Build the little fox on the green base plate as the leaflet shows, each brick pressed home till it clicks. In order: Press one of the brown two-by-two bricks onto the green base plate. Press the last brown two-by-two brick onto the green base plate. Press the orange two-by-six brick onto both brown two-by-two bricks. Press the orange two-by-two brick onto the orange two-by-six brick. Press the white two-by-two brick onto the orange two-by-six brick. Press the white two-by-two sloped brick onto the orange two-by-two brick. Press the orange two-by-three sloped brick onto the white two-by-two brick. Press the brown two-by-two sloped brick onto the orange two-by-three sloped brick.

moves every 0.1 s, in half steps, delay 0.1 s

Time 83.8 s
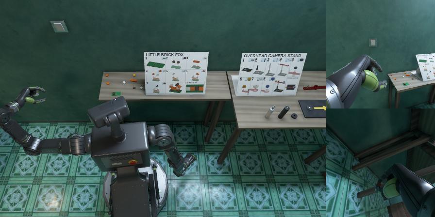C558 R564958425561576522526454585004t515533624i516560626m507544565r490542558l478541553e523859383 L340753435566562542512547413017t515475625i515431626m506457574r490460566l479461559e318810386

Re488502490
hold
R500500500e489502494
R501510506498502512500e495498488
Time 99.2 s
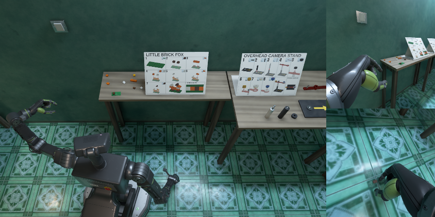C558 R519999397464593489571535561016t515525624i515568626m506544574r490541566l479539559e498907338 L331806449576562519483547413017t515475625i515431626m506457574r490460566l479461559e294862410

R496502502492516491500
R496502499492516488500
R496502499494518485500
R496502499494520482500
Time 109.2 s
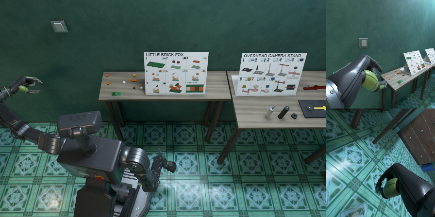C558 R517956402492599486599510514004t515534624i516560625m506545563r490543556l478542551e483860344 L331753449576562519483547413017t515475625i515431626m506457574r490460566l479461559e294809410

R497454519510478516500t501512497i501490497
R495454519510480516500
R492452519509480518500
R491450521507478519500i502489496
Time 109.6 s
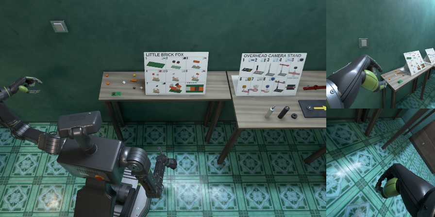C558 R515946406483598492593519530003t516534624i516560626m506545563r490543556l478542551e489857335 L330753449576562519483547414017t515475625i515431626m506457574r490460566l479461559e294809410

R489448522507478519500t501512496i502487496
R485446521507480519500t501511496i502488496e548474483
R482442524507480519500t501512496i502487496
R480440525506478518500t501515495i503485495
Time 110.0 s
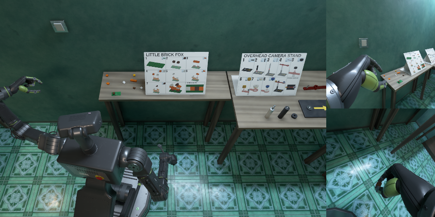C558 R512934411471595494584529546003t516534624i516560626m506545563r490543556l478542551e498852331 L330753449576562519483547413017t515475625i515431626m506457574r490460566l479461559e294809410

R475436526506478518500t501517494i503482494
R473436527506480518500t501515495i502484495r500501499
R470436527506480518500t501512496i501487495
R469436528504480517500t502515495i503485494
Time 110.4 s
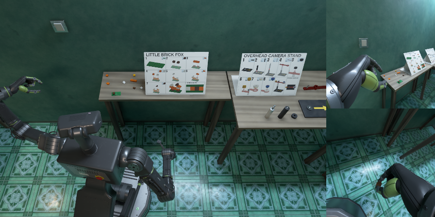C558 R506921416460591493571536560003t516534624i516560626m506545563r490543556l478542551e507847330 L331753449576562519483547413017t515475625i515431626m506457574r490460566l479461559e294809410

R467436527504482514500t501512496i502488495
R464436527504484514500t501511496i502489496
R461436528503484513500
R461438528504484511500
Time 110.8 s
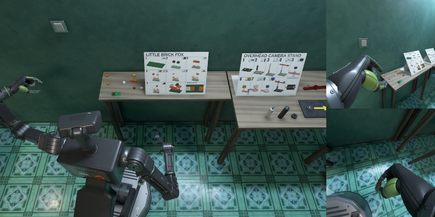C558 R498907421452587490558540571003t516534624i516560625m506545563r490543556l478542551e513845332 L331753449576562519483547413017t515475625i515431626m506457574r490460566l479461559e294809410

R460438526504486511500t501511497
R458440525505486509500
R457440527505488509500
R455440525504488508500
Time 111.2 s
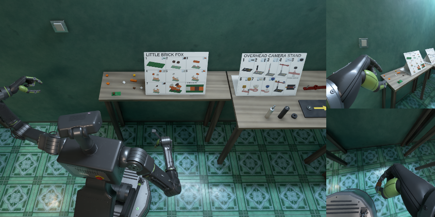C558 R489893427447584487547542578004t516534624i516560625m506545563r490543556l478542551e515844337 L331753449576562519483547413017t515475625i515431626m506457574r490460566l479461559e294809410

R455442525504488508500
R454442527505488507500
R454442527505490507500
R453442526505490507500
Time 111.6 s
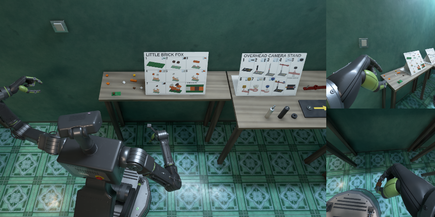C558 R479881432444582485538541583004t516534624i516560625m506545563r490543556l478542551e516846345 L331753449576562519483547413017t515475625i515431626m506457574r490460566l479461559e294809410

R453442526508490506500
R453444526508490506500
R453442526506490505500
R451442527506492505500
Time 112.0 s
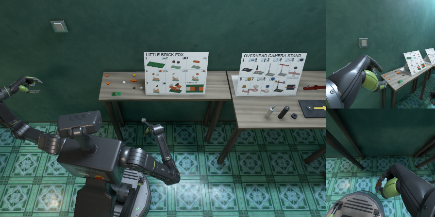C558 R468868437442580485530538587004t516534624i516560625m506545563r490543556l478542551e514848355 L331753449576562519483547413017t515475625i515431626m506457574r490460566l479461559e294809410

R451444527509492505500
R453444529509492505500
R453444529509494505500
R452444530509494505500
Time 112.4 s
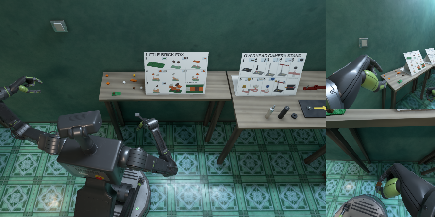C558 R458856443441579485523534591004t516534624i516560625m506545563r490543556l478542551e511849368 L330753450576562519483547413017t515475625i515431626m506457574r490460566l479461559e294809410

R452446530509494505500
R455446533509494505500
R455446533510494503500
R455446535512496505500
